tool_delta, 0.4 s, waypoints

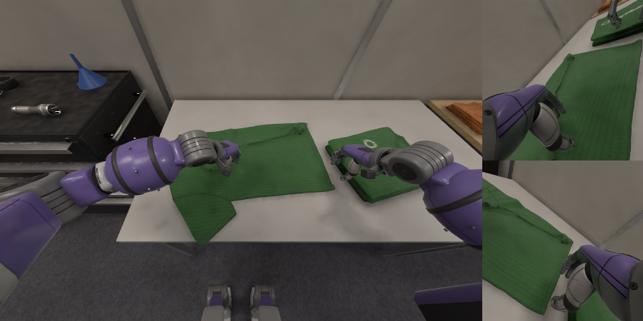R 331 457 295, 0 100 3, -10 -3 99, 46, tips 15 17 124, 21 78 125, 4 77 125, -12 78 122. L -37 478 322, 0 100 0, -50 0 -87, 46, tips 15 -16 124, 21 -77 125, 4 -78 125, -12 -78 122. Base. Head 0 54. Camera 1359, 0 81 59, 100 0 0

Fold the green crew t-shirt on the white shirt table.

R500496502503500500501t500500500 L500500501500500500501t500500500i500500500r500500500 B500500500
